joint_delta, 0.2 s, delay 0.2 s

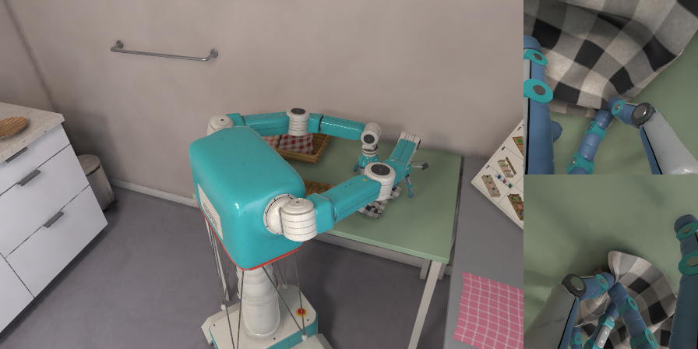R joints 87 14 -72 31 93 -85 -158, 607 -84 32, -6 10 -99, -98 -18 4, 0, tips 0 -6 123, 75 0 122, 0 5 121, -76 0 122. L joints 85 13 -70 49 82 -85 56, 561 20 15, 1 -3 -100, -100 -7 0, 0, tips 0 5 124, 81 0 120, 0 -6 124, -75 0 122. Torso joints 371. Base. Camera -340 -948 1095, 31 72 -62, 88 -46 -9

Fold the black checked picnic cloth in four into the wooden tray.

R500512502523500497529500t500519487i500500500m500476481r500500500 L497521512536501502550500t500476483i504500497m500530475r500500500 B500500500
